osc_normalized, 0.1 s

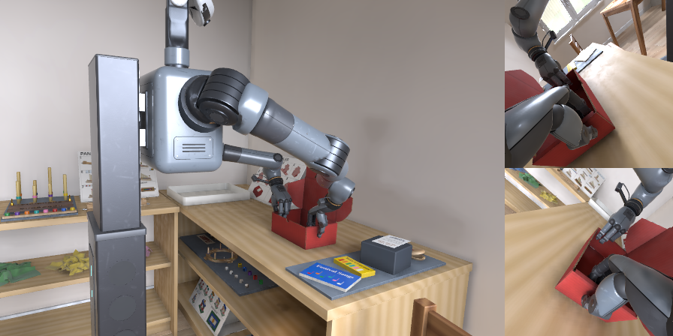R 596 38 815, 4 1 -100, 3 100 1, 7, tips 16 36 121, 25 59 123, 6 60 121, -14 43 56. L 572 255 825, 0 1 -100, 4 100 1, 3, tips 16 -34 123, 24 -55 122, 6 -54 124, -14 -43 56. Base. Camera -237 -895 1216, 50 86 -13, 87 -50 3

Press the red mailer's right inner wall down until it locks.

[0.000, 0.000, 0.000, 0.000, -0.001, 0.007, 1.00, 0.000, 0.000, 0.000, 0.000, 0.000, 0.000, 0.000, 0.000, 0.000, 0.000, 0.000, 0.000, 0.000, 0.010, 0.001, 0.000, -0.003, 0.004, 1.00, -0.006, 0.069, 0.019, 0.000, -0.032, 0.007, 0.000, -0.032, 0.007, 0.000, 0.000, 0.000, 0.000, 0.000, 0.000]
